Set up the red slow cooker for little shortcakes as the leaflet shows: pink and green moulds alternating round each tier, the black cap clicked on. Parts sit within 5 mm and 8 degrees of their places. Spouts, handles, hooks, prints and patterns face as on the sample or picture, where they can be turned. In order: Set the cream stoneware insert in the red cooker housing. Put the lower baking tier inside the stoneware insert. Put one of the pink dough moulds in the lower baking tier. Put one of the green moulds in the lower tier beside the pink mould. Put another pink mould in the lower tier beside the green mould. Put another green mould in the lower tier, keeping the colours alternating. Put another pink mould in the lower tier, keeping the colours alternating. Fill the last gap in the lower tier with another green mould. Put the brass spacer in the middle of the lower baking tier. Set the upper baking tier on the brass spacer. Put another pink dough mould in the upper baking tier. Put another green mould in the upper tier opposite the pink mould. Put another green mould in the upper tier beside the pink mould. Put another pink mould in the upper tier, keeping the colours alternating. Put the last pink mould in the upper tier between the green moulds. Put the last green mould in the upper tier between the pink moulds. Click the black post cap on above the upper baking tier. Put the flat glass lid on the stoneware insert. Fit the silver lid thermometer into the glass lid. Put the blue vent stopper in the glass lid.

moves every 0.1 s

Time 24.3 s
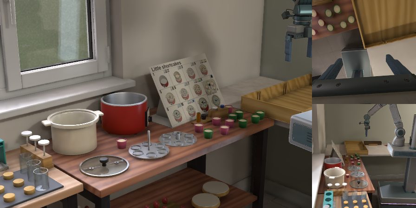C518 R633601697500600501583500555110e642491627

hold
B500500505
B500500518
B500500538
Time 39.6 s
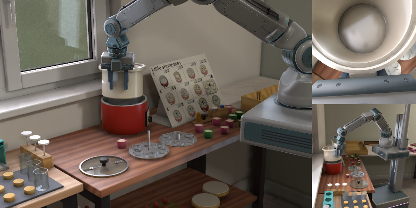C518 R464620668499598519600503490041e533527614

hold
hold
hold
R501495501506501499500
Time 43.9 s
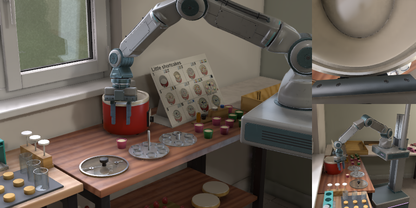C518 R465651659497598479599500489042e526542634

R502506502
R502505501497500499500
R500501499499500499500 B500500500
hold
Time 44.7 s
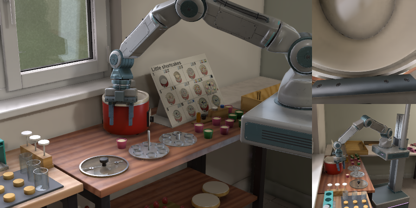C518 R465652659497597478599500489058e526543634

R501485504
R501470507
R501460509
R501456509
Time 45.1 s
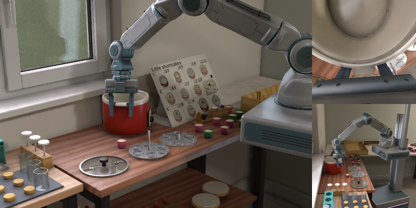C518 R465642662497597478599500489058e529537635

R503459507500498499500
R508466500501493499500
R514473491503488500470
R521485480505484500500
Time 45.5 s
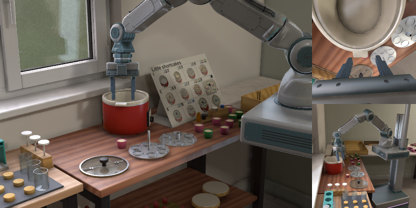C518 R468628662499598479600500497055e533528633

R525494474506482500500
R526505470505481500500
R525511470505481501500
R524517471505481501500
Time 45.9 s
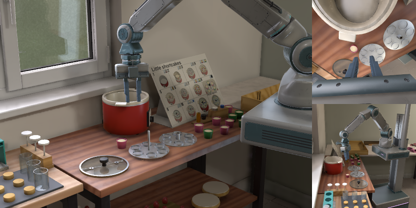C518 R478629651503599487598500522028e539519624

R522520471505481501500
R520522473505481502500
R519524474505481502500
R518523476505482502500e502499481
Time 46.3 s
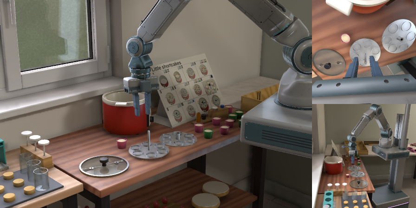C518 R486637640503600495588500547028e541517617

R516520478504484502500
R511514484503488502500
R507508491501493501500
R503504496501497501500
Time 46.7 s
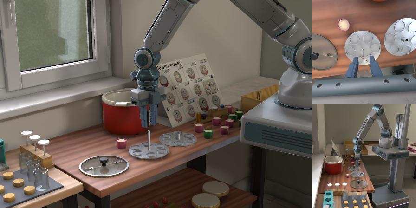C518 R491644633501600500579499562028e541517612

hold
R500500499500500500500
hold
hold
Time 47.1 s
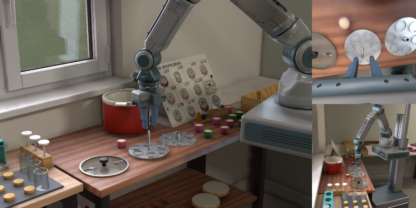C518 R491644632501600500578499562028e541517612

R499505500
R498511500
R497519500
R498522500
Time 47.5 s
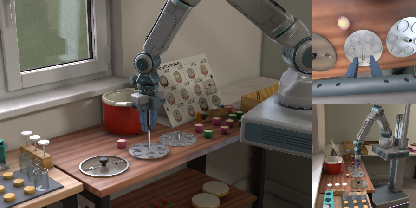C518 R490648632501600500578499562028e539519613

R499520500
R500514500
hold
R501502500
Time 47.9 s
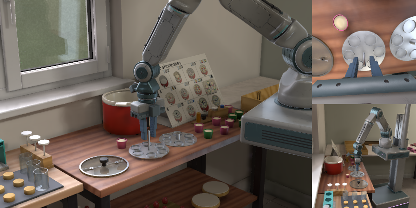C518 R490654632501600500578499562028e536523613

hold
R500500500500500501472
hold
hold
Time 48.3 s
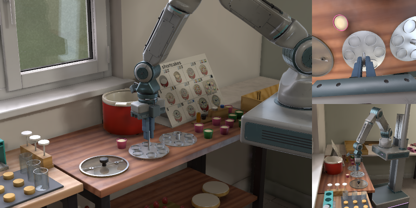C518 R490654632500600500578500562008e536523614

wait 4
R501500500
R501501501
hold
hold
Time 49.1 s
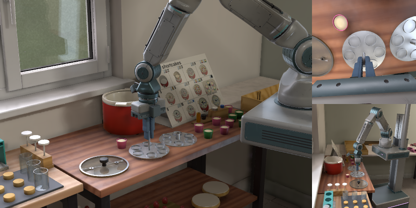C518 R490654632500600500578500562006e536523614

hold
R500494501
R500485502
R499469504500501500500
R498456507500503500500
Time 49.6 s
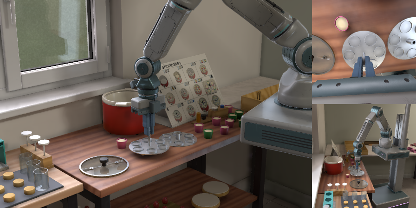C518 R490649633500600500579500562006e539520613

R495448514500504500500
R493447521500505500500
R490450529500506500500
R488454535500507500500
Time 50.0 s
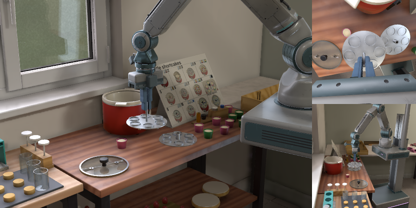C518 R488628640500600500583500556006e547510615

R484463542500506500500
R481471547500506500500
R479482552500506500500
R477490553500506500500
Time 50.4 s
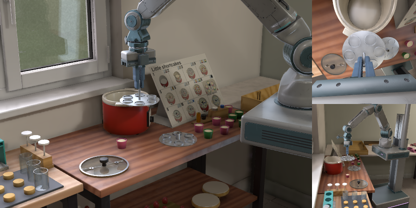C518 R481616659500600500587500549006e546511623

R476498554500506500500
R476503553500506500500
R479505547500505501500e480529525
R483504539500504501500
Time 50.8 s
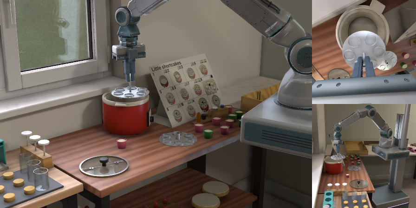C518 R473616680501600499591500542006e538522634

R488502527500503501500
R492501519500503500500
R495500510
R497500505
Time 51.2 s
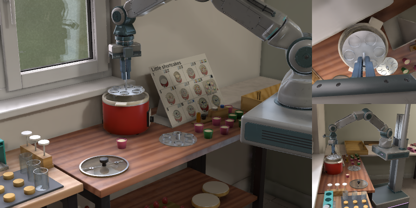C518 R469617688500600499592500538006e535528640

hold
hold
R500499500
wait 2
R500506501
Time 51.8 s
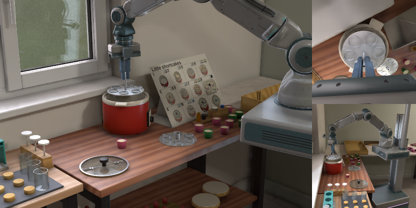C518 R469617689500600499592500538006e535529640

R500515501500501500500
R500530500
R500542500
R501550500
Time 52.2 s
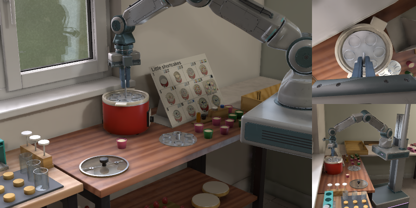C518 R468627689500600499593500538006e532533641

R501550501
R501540500
R501529500
R500517500
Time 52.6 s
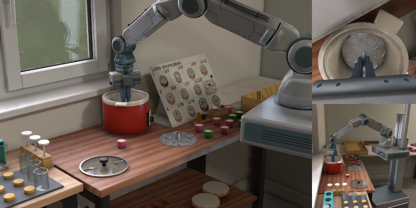C518 R469644689500600499593500538006e529542643

R500512500500500500520
R500505499
hold
R500500500
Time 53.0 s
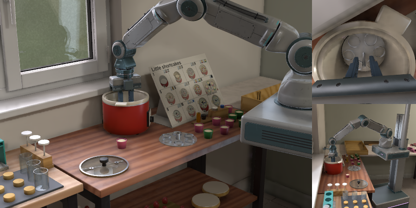C518 R469647689500600499593500538026e528543644

hold
hold
hold
R501493500
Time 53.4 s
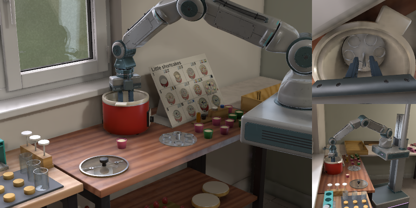C518 R468647689500600499593500538026e528544644

R500484500
R500471498
R500463493501500501500
R502462481503499502500
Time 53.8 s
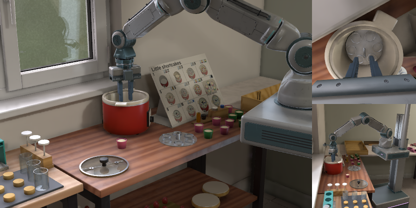C518 R469636687499600500593500538026e530537642

R504468466505498502520
R504480452507498502500
R504492445507498503500e510475450
R504508445508498503500
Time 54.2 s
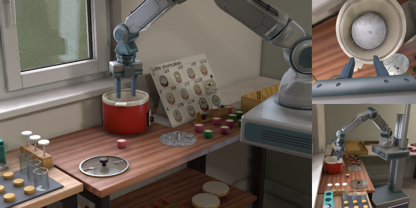C518 R470629668495600509591501540046e535525626

R502522448508498503500
R498536454507498503500
R495544462507498504500
R494548470507498503500
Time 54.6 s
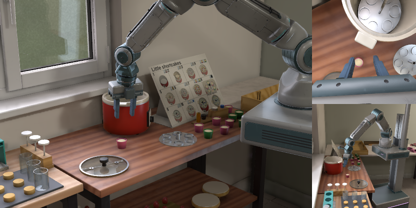C518 R468643651491598519590500543046e533527610

R494545476506498503500
R495534483504499503500
R497521490503499502500
R499510495
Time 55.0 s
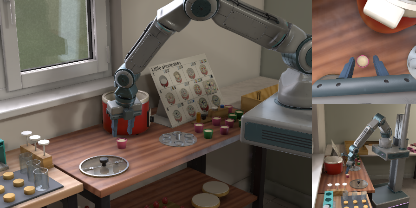C518 R466655645488596524590500544046e529537601

hold
hold
hold
R499506499
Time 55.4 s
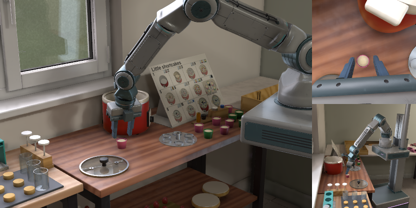C518 R466656644488596525590500544046e528538601

R498512498
R498516498
R499513499
R500508500
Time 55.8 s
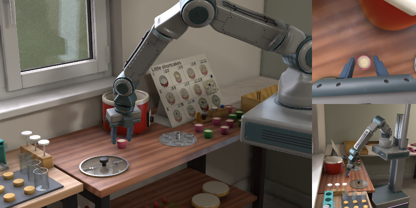C518 R465662644488596525590500544046e527542601

R500503501
hold
R500500500500500500486
R500500500
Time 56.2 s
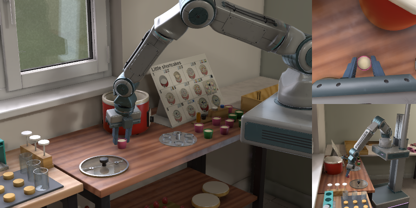C518 R465662644488596525590500544034e526542601

hold
R501500500500500500497
hold
R500500500
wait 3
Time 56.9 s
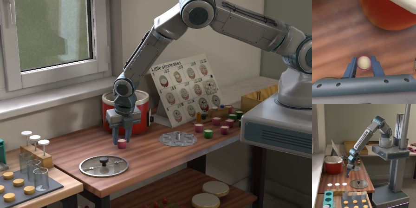C518 R465662644488596525590500544034e526542601

R500493500500500500496
R500485500500500500508
R499470502500498501500
R498459504500496500500
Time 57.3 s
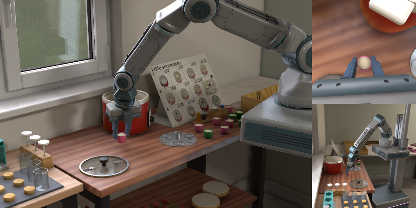C518 R465655644487596525589501546034e528538601

R496450509500493500500
R495447514500491500500
R494448522500490500500
R493452529500490500500
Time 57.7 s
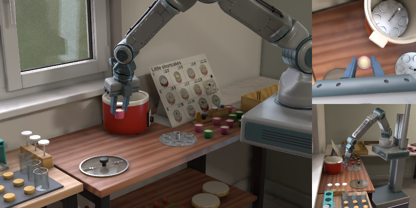C518 R463634651484596523583500556034e535525606

R492460537500490500500
R491469544500489500500
R491480551500489500500
R491490555499489500500
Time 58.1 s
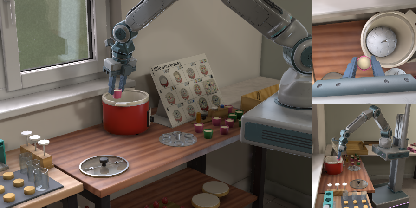C518 R461623669481596520573500568034e538520620

R493499556499490500500
R494504556500490500500
R494506551500490500500
R495506545500491500500
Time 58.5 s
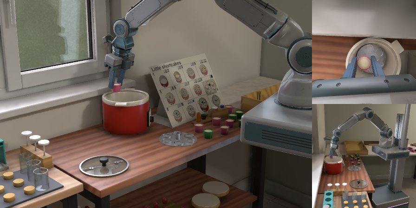C518 R459624691479596517563500578034e536525637

R497505532500494501500
R498502519500497501500
R499501507
hold
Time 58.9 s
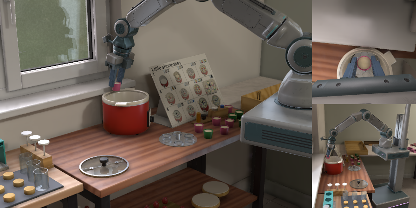C518 R458625698478596516560500580034e536529645

hold
hold
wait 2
R500505499
R499512499
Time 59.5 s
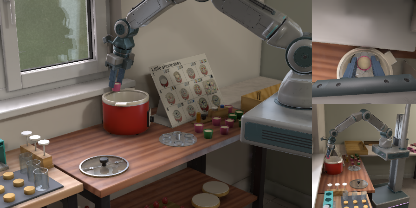C518 R458626697478596516560500580034e536529645

R499525498
R500535499
R501544499
R501546499
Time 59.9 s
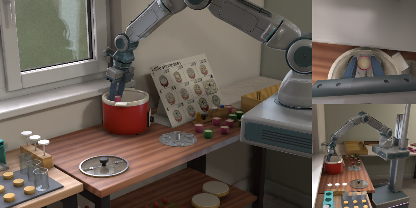C518 R458641697478596516560500580034e533535646

R500539499e489523502
R500529500
R500518500500500500500
R501512500500500500510
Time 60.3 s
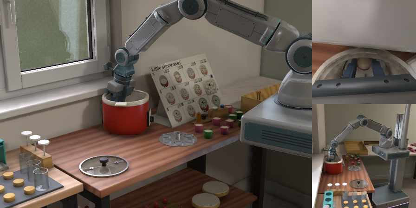C518 R458652697478596516560500580034e529543647

R500505500500500500508
R500502500
R500500500
hold
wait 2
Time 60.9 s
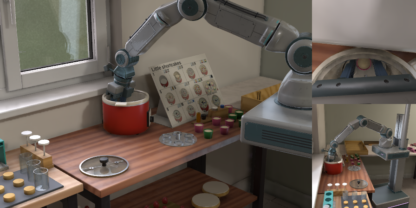C518 R458653697478596516560500580042e529544648

R500493500
R500484500
R500469500
R501460500
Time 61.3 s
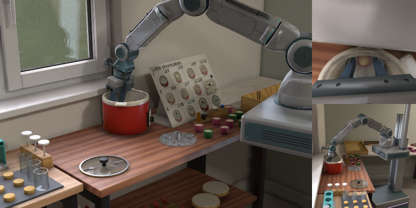C518 R458645697478596516560500580042e530540647

R505457498500499500500
R514462496500498500505
R529469492500495500500
R544475490500491500500
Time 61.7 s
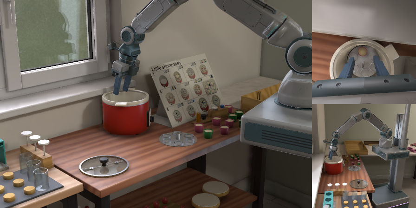C518 R466630695477596515556500583047e537527644

R554484490500489499500
R558493492500488499500
R559501495500488499500
R560505498499488500500
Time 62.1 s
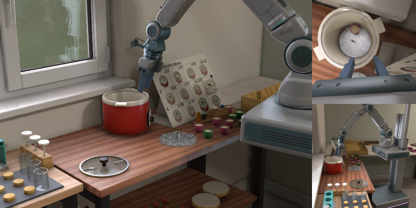C518 R488628691475596512542500591047e552512647

R558508501499489500500
R556511503500489500500
R555514505500489500500
R556516507500488500500
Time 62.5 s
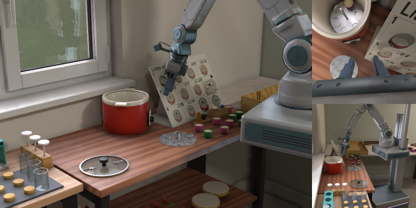C518 R511633692473596508527500596047e566506657

R556518510499488500500
R556519511500488500500
R555520513500488500500
R554520515500488500500
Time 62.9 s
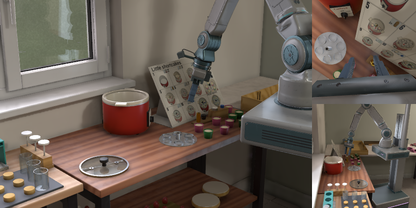C518 R533641696473596504510499599047e582506671

R553521517500489500500
R553521517500489500500
R553521517500488500500
R552521518500488500500
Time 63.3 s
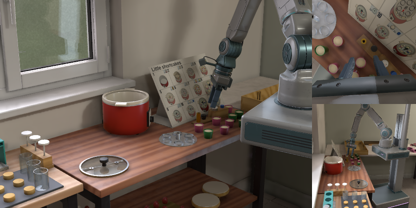C518 R555649703472596499494499600047e600512684

R550520517500489500500
R545517515500490500500
R534511511500493500500
R522507507500496500500
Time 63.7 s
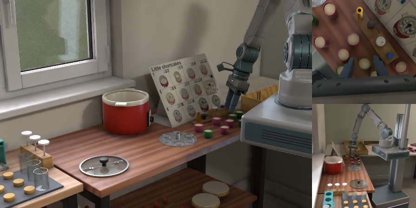C518 R571655708473596495482500598047e616519691

R510503503
hold
hold
hold
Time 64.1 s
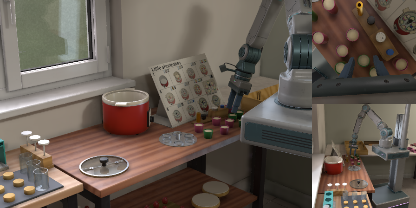C518 R573656708473596495481499598047e618519692

hold
R500507499
R500515499
R500519499
R501516499
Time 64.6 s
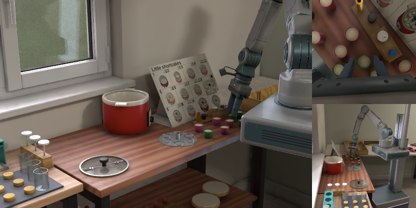C518 R573661708473596495481500598047e617523695

R500510499
R500504500
hold
R501499500500500500485
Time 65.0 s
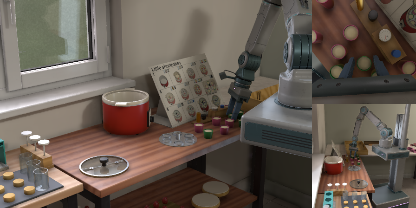C518 R573663708473596495481499598047e617525696

hold
R500500500
hold
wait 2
R500493500
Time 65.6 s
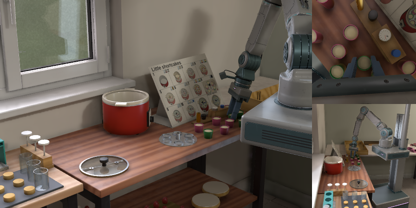C518 R573663708473596495481499598034e617525696

R499484500
R495472499500499500500
R488464497e494471477
R475462494500498500500e483471475
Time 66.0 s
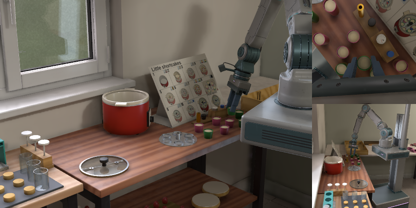C518 R571654707473596495481499598034e617517690

R461465491500497500500e474475476
R451470489500497500500e469481479
R447474488500497500500e467486481
R445477487500497500500
